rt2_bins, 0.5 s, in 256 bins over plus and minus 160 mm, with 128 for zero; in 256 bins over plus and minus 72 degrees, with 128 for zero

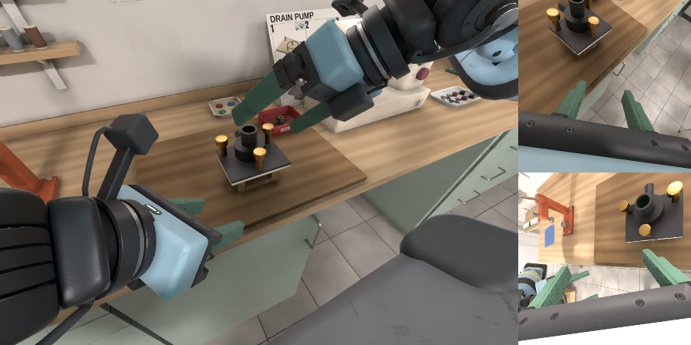R 410 -183 1147, 50 51 -70, 18 -85 -49, 110. L 361 -67 1062, 36 -64 -68, -88 -48 -1, 56. Base. Head -29 45. Camera 187 -39 1309, 63 -34 -70, -48 -88 0

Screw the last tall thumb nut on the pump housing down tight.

1 128 128 128 128 128 128 0 128 128 128 128 128 128 125 128 128 128 128 128
